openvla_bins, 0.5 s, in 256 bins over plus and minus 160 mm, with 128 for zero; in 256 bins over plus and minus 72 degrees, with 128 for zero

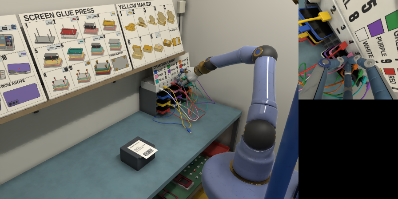R 182 -109 1498, -60 33 73, 32 -74 59, 2, tips 0 -10 145, 7 4 144, -8 4 145. Base. Camera 759, 0 -89 -45

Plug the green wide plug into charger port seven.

123 127 131 128 128 128 0 128 130 128 125 127 127 130 127 128 128 128 128
